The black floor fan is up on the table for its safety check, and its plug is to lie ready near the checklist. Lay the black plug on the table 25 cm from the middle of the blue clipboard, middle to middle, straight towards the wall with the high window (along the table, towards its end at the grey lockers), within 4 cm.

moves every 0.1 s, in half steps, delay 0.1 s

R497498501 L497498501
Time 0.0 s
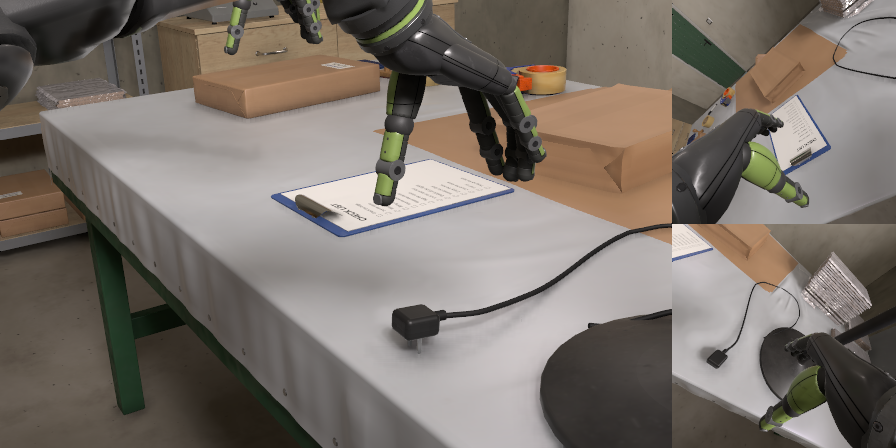C521 R517555411499600500588501548096t515488623i521606624m504606625r487607622l472604602e449511338 L477539519500600500413500451096t515512623i521394624m504394625r487393622l472396602e397525543

R498498499
R498498493
R497498480499498497500
R498500467499494497500e487516478
R497504456499492497500e484522470
R498508450499490497500e483530466
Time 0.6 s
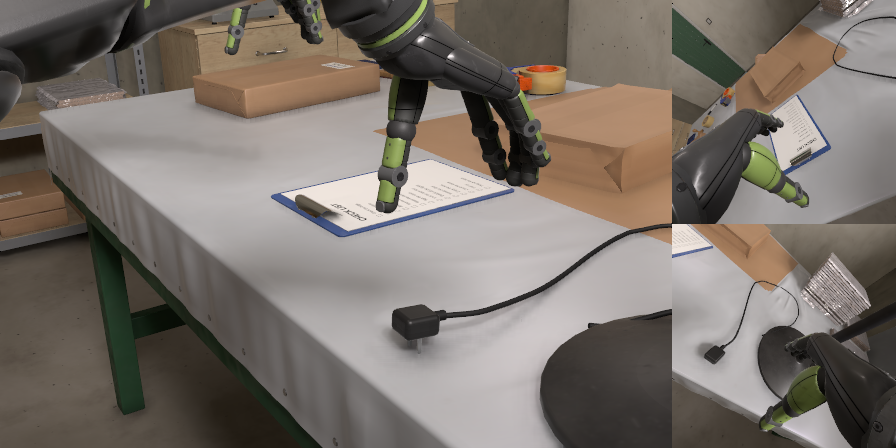C521 R517555406500600499587501550096t515488623i521606624m504606625r487607622l472604602e448513335 L477539519499600500413500451096t515512623i521394624m504394625r487393622l472396602e397525543

R495516447499488497500e483540461
R493522446499484497500e483550459
R491528451500478496500e485560460
R489538462500472496500e490566464
R487544478500468494500e497576469
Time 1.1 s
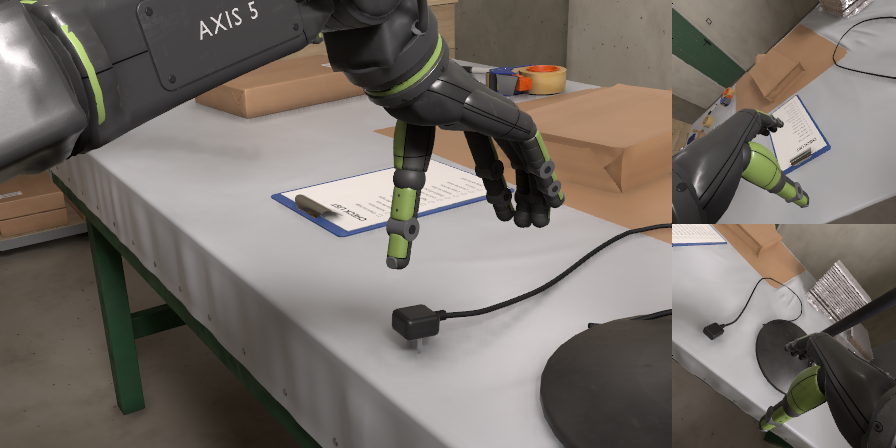C521 R516561392503600500579498562096t515488623i521606624m504606625r487607622l472604602e443525325 L477539519499600500413500451096t515512623i521394624m504394625r487393622l472396602e397525543

R487546495501464492500e506580479
R484548513501458492500e513582488
R483546532502452490500e520578497 L497498501
R483542549501448485500e531574510
R483534562502446484500e537572516
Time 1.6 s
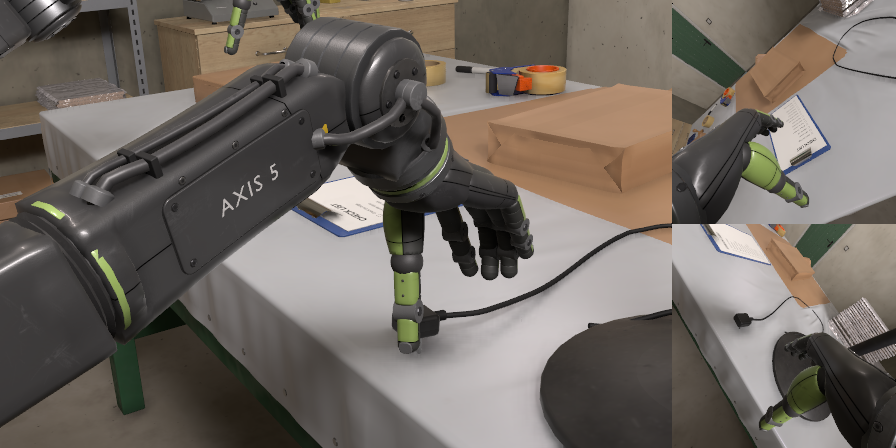C521 R513574393510599504551492586096t515488623i521606624m504606625r487607622l472604602e445546320 L477539519499600500413500451096t515512623i521394624m504394625r487393622l472396602e397525543

R481526572501446481500e541562526 Le497496501
R480516580502446477500e545550534
R476508585501446475500e544542536
R474502580500452477500e541528537
R475496572500456478500e538518536
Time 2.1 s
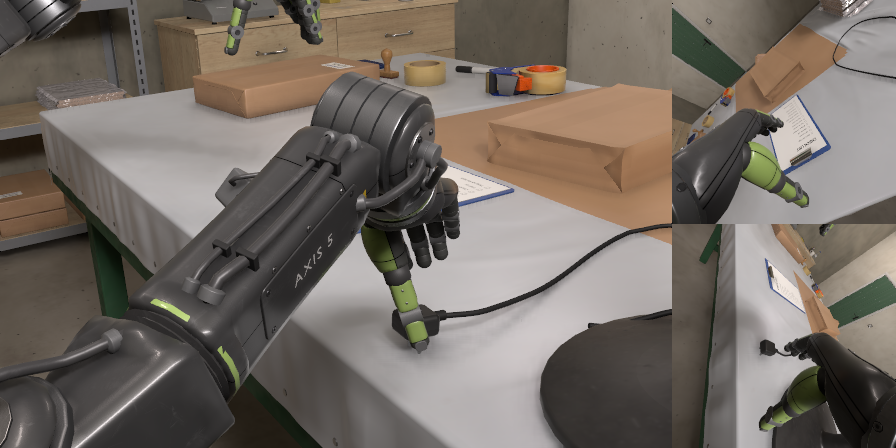C521 R509580413524596514500486599096t515488623i521606624m504606625r487607622l472604602e457562328 L477539519499600500413499451096t515512623i521394624m504394625r487393622l472396602e396525543

R476494562502462479500e532514534
R480494552500468483500e527510530
R482494540499476487500e521504523
R487494527500484489500e513502516
R491496514502490494500e504504506
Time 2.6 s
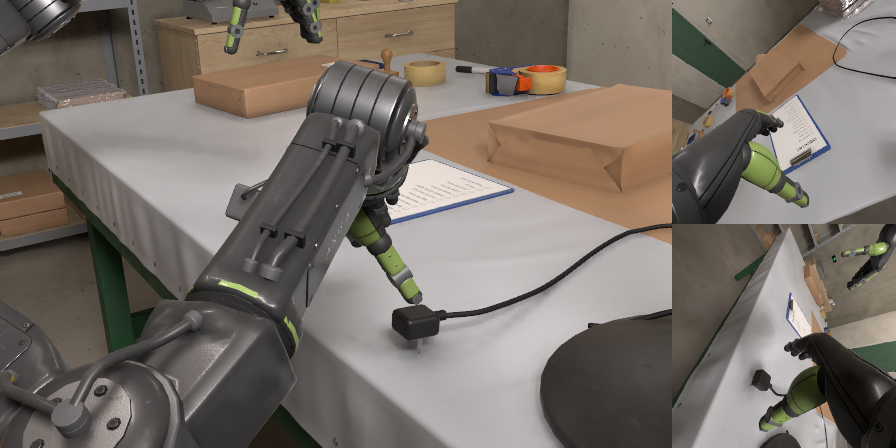C521 R504580429534591523465489593096t515488623i521606624m504606625r487607622l472604602e465565336 L477539519499600500413500451096t515512623i521394624m504394625r487393622l472396602e396524543

R496496505e503498503
R497496501500500500500e503498503
hold
hold
hold
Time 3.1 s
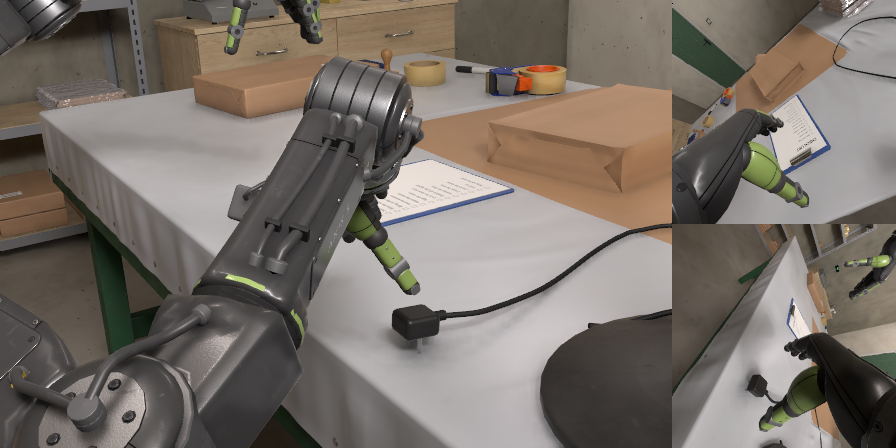C521 R503579431535590525461490592096t515488623i521606624m504606625r487607622l472604602e466565337 L477539519499600500413500451096t515512623i521394624m504394625r487393622l472396602e397525543

hold
hold
R496496500
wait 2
R503510503t500502501i500498501m500498500r500498500l500498501
R508524507t500512501i500488501m500488500r500488500l500491505
R513538511500502500500t500511501m500488500r500488500l500492504
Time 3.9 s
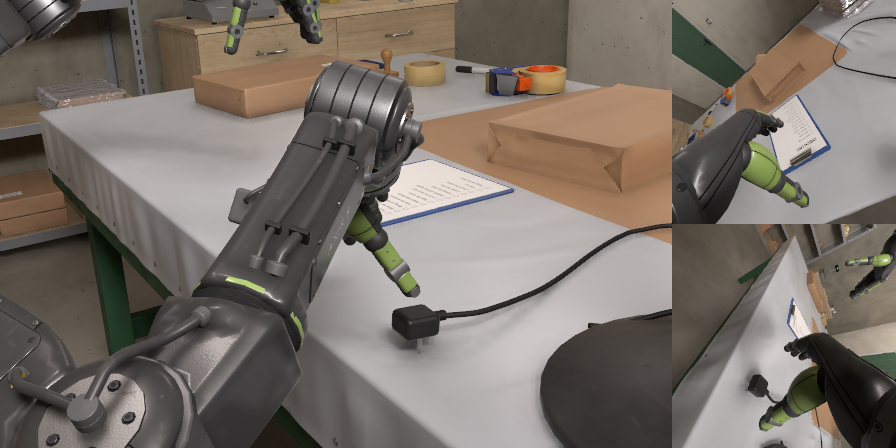C521 R503581432535590525461489592096t515490624i521604625m504605625r487605622l472603603e466566337 L477539519499600500413500451096t515512623i521394624m504394625r487393622l472396602e397525543

R518546515t500513500i500488500m500488500r500489500l501493503
R519554518t500512500i500489500m500488500r500488500l501489503
R520556516t500508500i500495500m500493500r500493500l500495502
R518550515t500509500i500496500m500497500r500493500l499496500
R517542513t500504500i500496500m500496500r500496500l499500499
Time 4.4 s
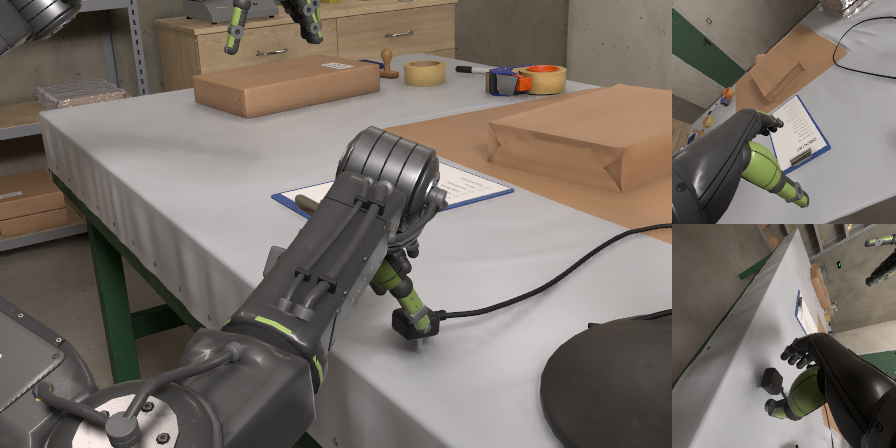C521 R509595435535590525462489592063t515508624i521586626m504587625r488587622l473586610e467571340 L477539519499600500413500451096t515512623i521394624m504394625r487393622l472396602e397525543

R511532511t500509500i500495500m500497500l500498499
R508522507t500499500i500498500m500496500
R502510505t500508500i500496500
Rt500497500i500500499m500499500
R497498501500502500500t500497500i500501500
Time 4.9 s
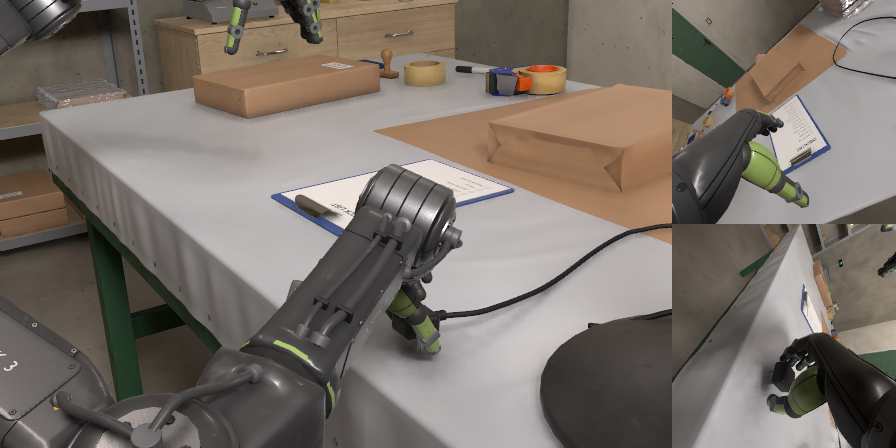C521 R511602438535590525462489592050t515516625i521581626m504582625r488583622l473584609e468574342 L477539519499600500413500451096t515512623i521394624m504394625r487393622l472396602e397525543

Rt500504500i500494500m500494500r500494500l500493500
Rt500511500i500488500m500488500r500488500l500487500
Rt500511500i500488500m500488500r500488500l500488500
Ri500493500m500492500r500492500l500495500
Rt500507498i500497499m500499499r500498500l500497500
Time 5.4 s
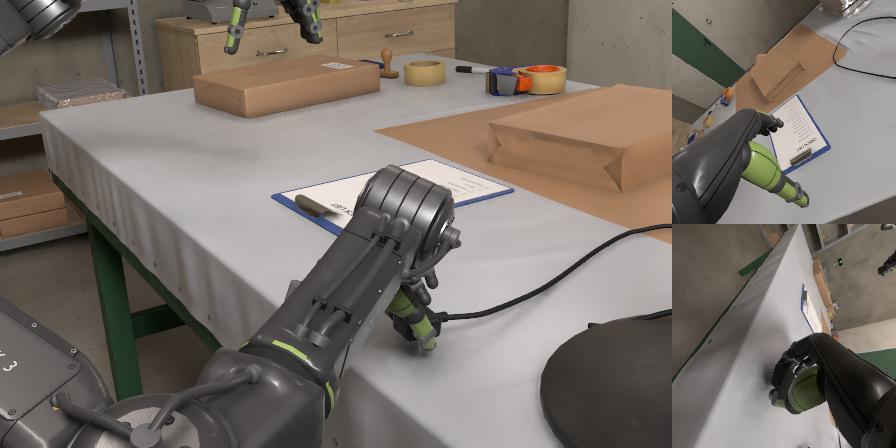C521 R511602438535590525463489592034t515522625i521571625m504571626r487572622l473572609e468574342 L477539519499600500413500451096t515512623i521394624m504394625r487393622l472396602e397525543

Rt501518495i500493498m500498498r500497499
Rt502528491i500488497m500495498r500496499
Rt502526492i499487497m500494498
Rt501526492i499484496m500491498l500497500
Rr501495499
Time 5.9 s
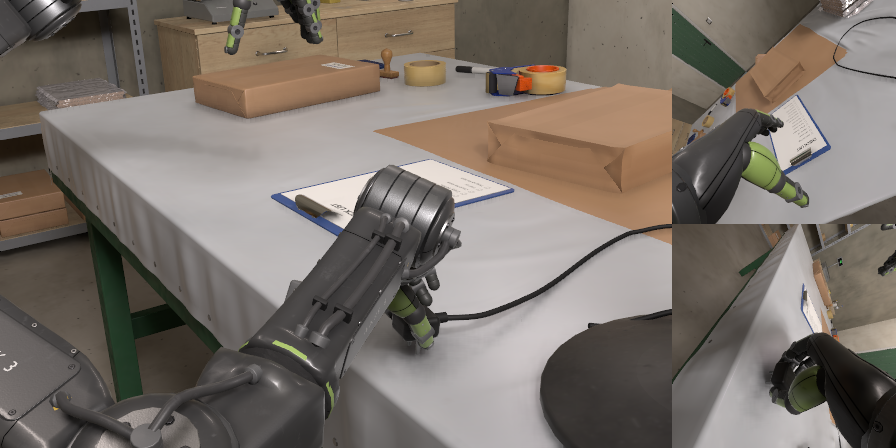C521 R511602438535590525463489592031t516525624i521571625m504572625r487571622l473570609e468574342 L477539519499600500413500451096t515512623i521394624m504394625r487393622l472396602e397525543

R498492499
R497472501
R500448504
R502432516
R507434522
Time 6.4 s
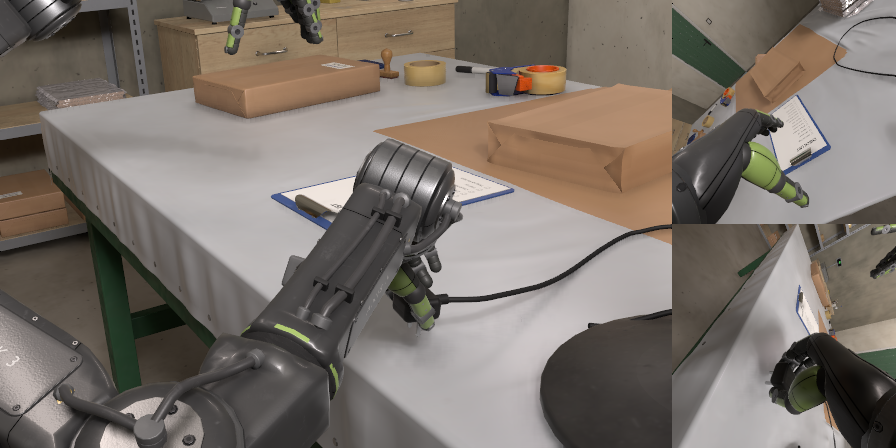C521 R512595438535590525463489592030t516525624i520570625m504571625r487571622l473567609e469573343 L477539519499600500413500451096t515512623i521394624m504394625r487393622l472396602e397525543

R504458517
hold
R497496501t499526491m501493498
hold
R500496504
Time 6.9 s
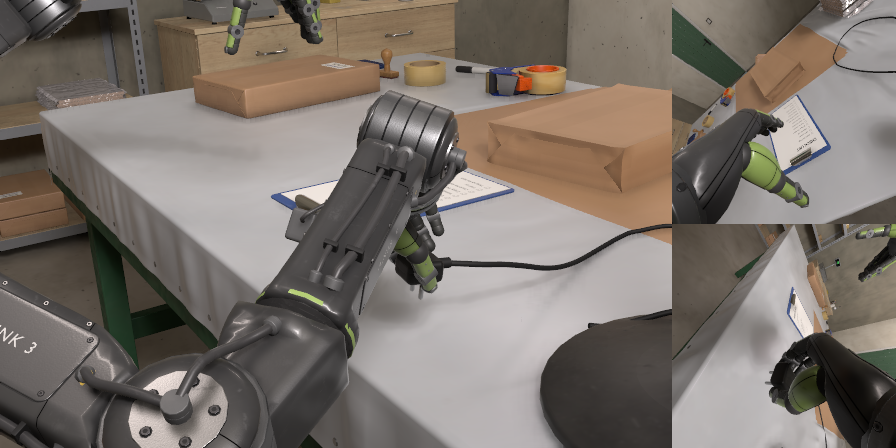C521 R513588441535590525463489592030t516525624i520570625m504571625r487571622l473567609e472572348 L477539519499600500413500451096t515512623i521394624m504394625r487393622l472396602e397525543

R509496527501508498500
R521498553501516498500
R530496578500524500500e533496564
R538494592500528500500e537496583
R540494597501530498500e533498592
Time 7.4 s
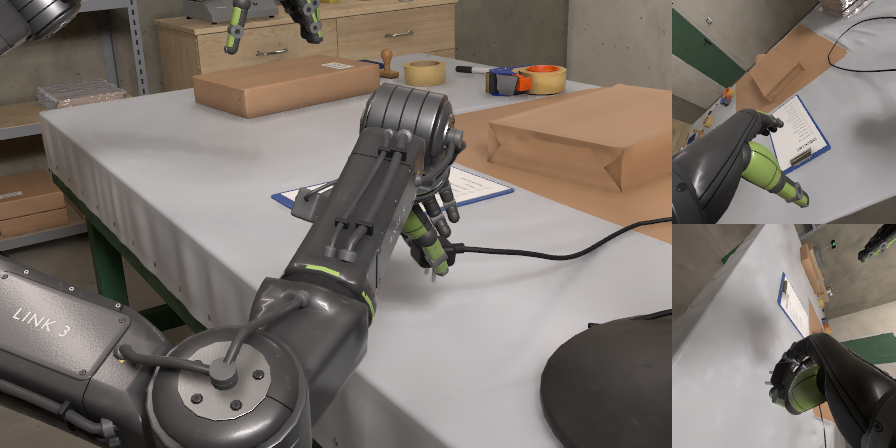C521 R519588453538590519476490596030t516525624i521570625m504571625r487571622l473567609e477572356 L477539519499600500413500451096t515512623i521394624m504394625r487393622l472396602e396525543

R542496597501530498500
R541494599501530498500
R541494599501532498500
R542494597501532498500
R542494597501532498500
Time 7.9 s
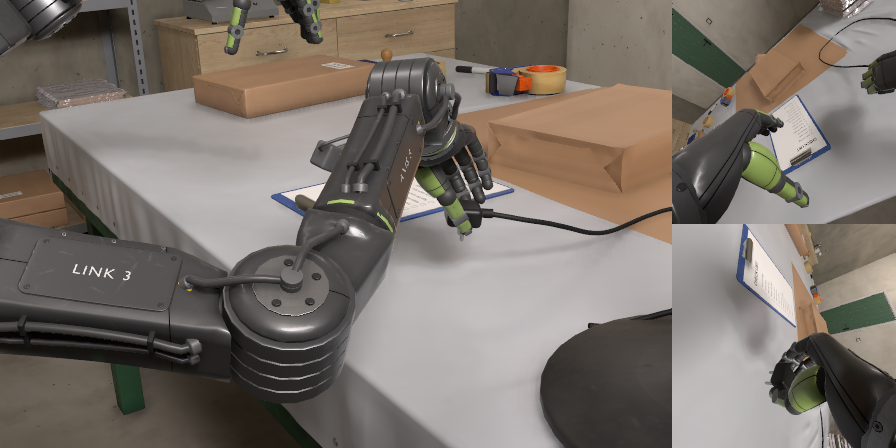C521 R530588479542590508503490599030t516525624i521570625m504571625r487571622l472567609e484570383 L477539520499600500413500451096t515512623i521394624m504394625r487393622l472396602e396524543

R543496600501532498500
R544502598503530497500
R539522588501526496500
R532540572501520498500
R521552546
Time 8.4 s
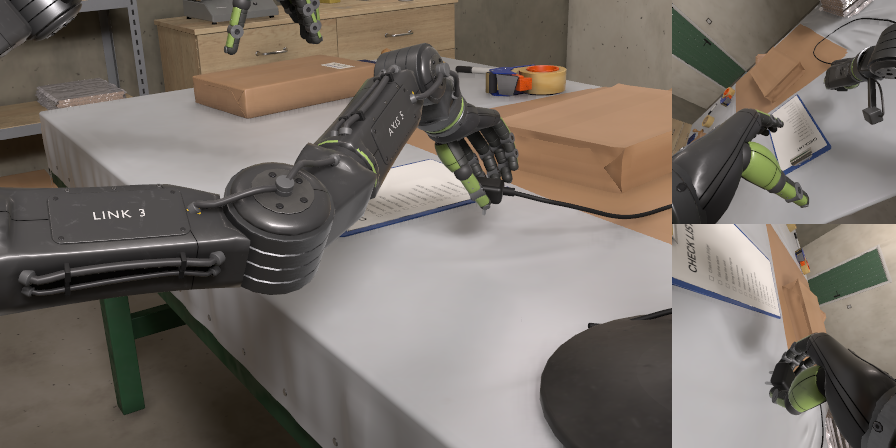C521 R542591504543590496529490595030t516525624i521570625m504571625r487571622l472567609e480564415 L477539520499600500413500451096t515512623i521394624m504394625r487393622l472396602e396524543

R510552519t498526492i500485496
R504542501
R501526498
R499510497
hold
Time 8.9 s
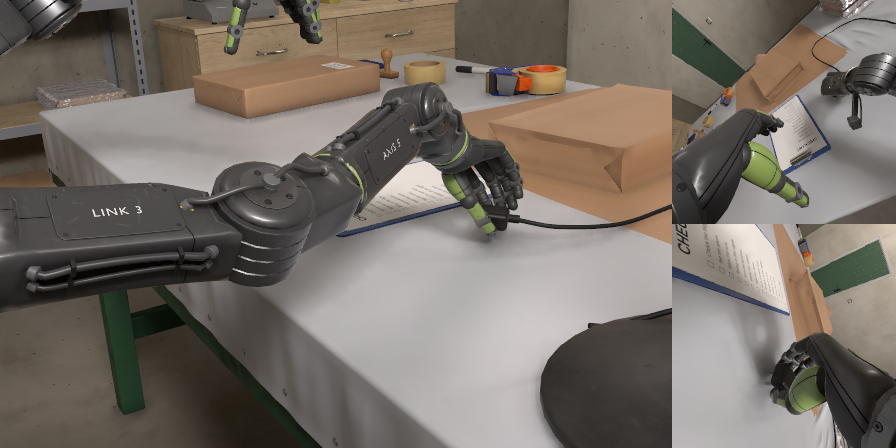C521 R544602509543590496531489594031t514524624i521569625m504571625r487571622l473567609e476566425 L477539520500600500413500451096t515512623i521394624m504394625r487393622l472396602e396524543

hold
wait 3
R500498496t501527491
hold
hold
hold
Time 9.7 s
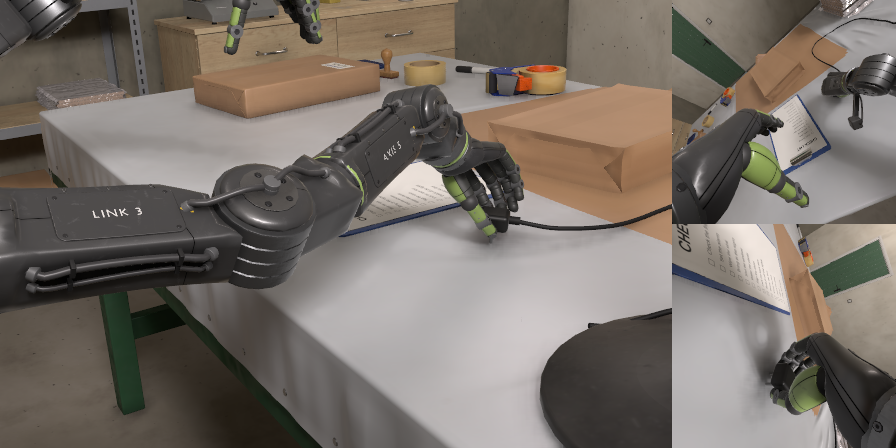C521 R544602508544590496531489594031t514524624i521569625m504571625r488571622l472567609e476567424 L477539520500600500413500451096t515512623i521394624m504394625r487393622l472396602e396524543

Rt500514496i500493498m500496499r500498499
Rt500499500i500499500m500499500r500499500
Rt500498500i500502500m500502500r500502500l500502500
Rt500497500i500505500m500505500r500505500l500505500
Rt500493500i500509500m500509500r500509500l500513500
Ri500507500m500507500r500505500
Rt500496500i500503500m500502500
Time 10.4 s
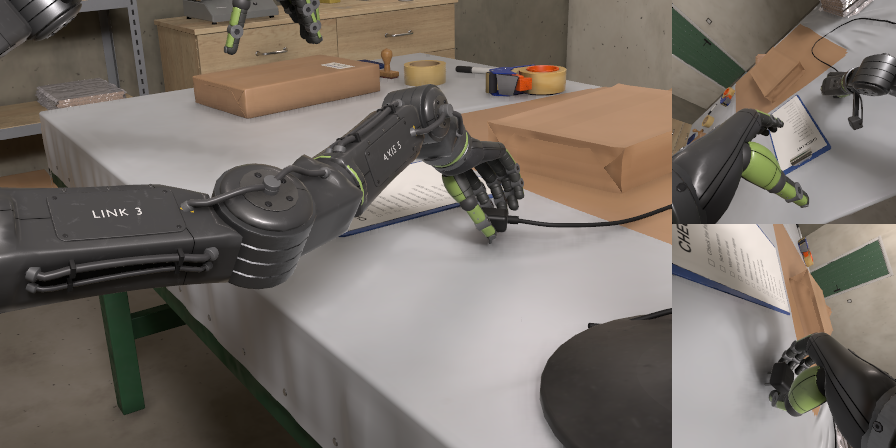C521 R544602509544590496531489594041t514519624i521574625m504576625r487576622l472573609e476567424 L477539520500600500413500451096t515512623i521394624m504394625r487393622l472396602e396524543

hold
R499484497t501490500i500510500m500509500r500510500l500510500
R497460497
R494432493
R485410488t500497500l500502499e511458487
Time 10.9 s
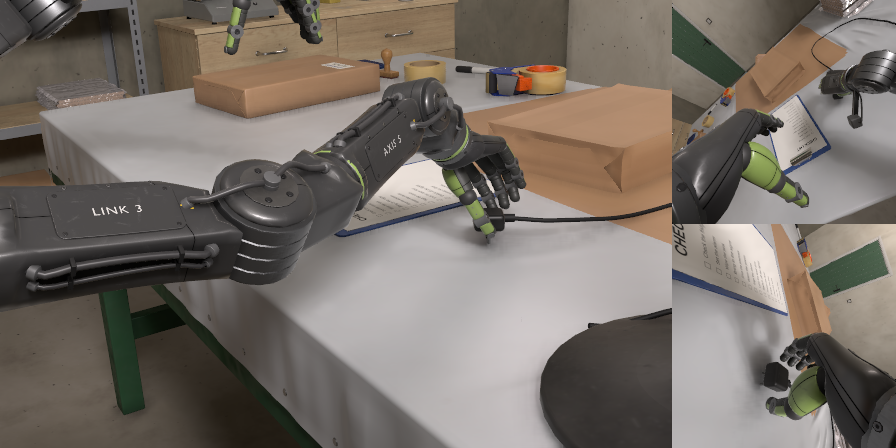C521 R544599508544590496531489594062t515508625i521585625m504586625r487586622l472589609e476565424 L477539520499600500413500451096t515512623i521394624m504394625r487393622l472396602e396524543

R471406476e519462467
R454412459
R444432451
R447446454
R462464466
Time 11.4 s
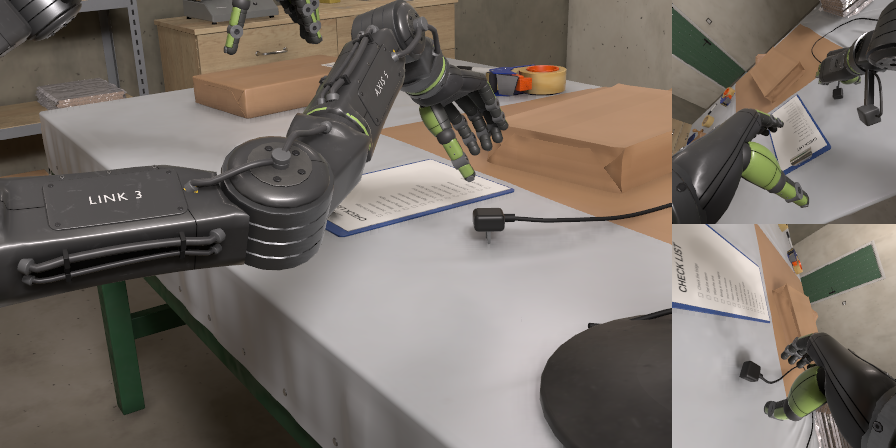C521 R535576501544590496531489594068t515505624i521588625m504588625r487589622l473587610e481558413 L477539520500600500413500451096t515512623i521394624m504394625r487393622l472396602e396524543

R480482484
hold
hold
hold
hold
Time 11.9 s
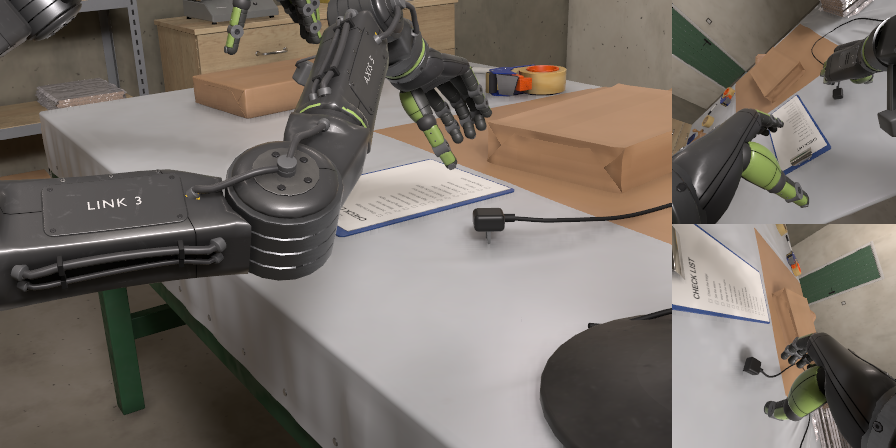C521 R531572497544590496532489594068t515505624i521588625m504588625r487589622l473587610e483558408 L477539520499600500413500451096t515512623i521394624m504394625r487393622l472396602e396524543

hold
hold
hold
hold
hold
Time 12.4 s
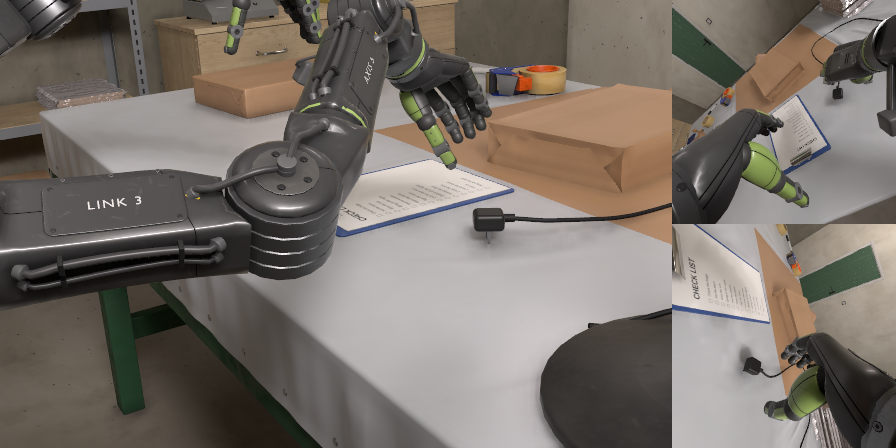C521 R531572497544590496532489594068t515505624i521588625m504588625r487589622l473587610e483558408 L477539520499600500413500451096t515512623i521394624m504394625r487393622l472396602e396524543

hold
hold
hold
hold
hold
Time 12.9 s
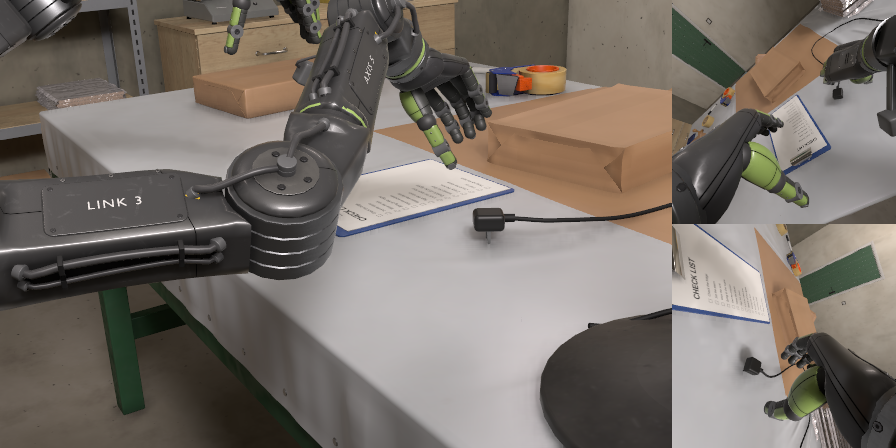C521 R531572497544590496532489594068t515505624i521588625m504588625r487589622l473587610e483558408 L477539520499600500413500451096t515512623i521394624m504394625r487393622l472396602e396524543

done
